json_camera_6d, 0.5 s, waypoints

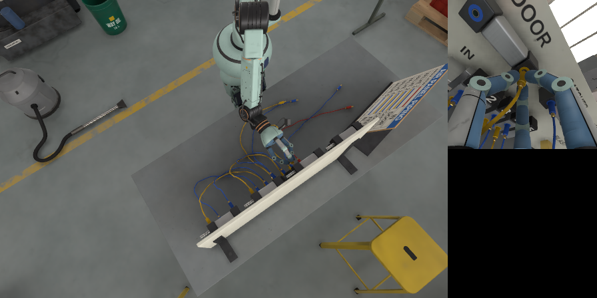R 256 39 1031, 58 78 -24, -76 41 -51, 10, tips 0 -13 147, 11 6 147, -12 7 147. Base. Camera 2083, -8 -36 -93
{"arm": {"position": [0.256, 0.039, 1.031], "rotation": [0.297, -0.478, -0.826, -0.756, 0.411, -0.510], "gripper": 0.010, "thumb": [0.000, -0.013, 0.147], "index": [0.011, 0.006, 0.147], "middle": [-0.012, 0.007, 0.147]}, "base": [0.000, 0.000, 0.000]}

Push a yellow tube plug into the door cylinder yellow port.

{"arm": {"position": [0.264, 0.050, 1.025], "rotation": [0.297, -0.479, -0.826, -0.756, 0.410, -0.510], "gripper": 0.020, "thumb": [0.000, 0.013, 0.130], "index": [-0.019, -0.011, 0.122], "middle": [0.018, -0.011, 0.121]}, "base": [0.000, 0.000, 0.000]}
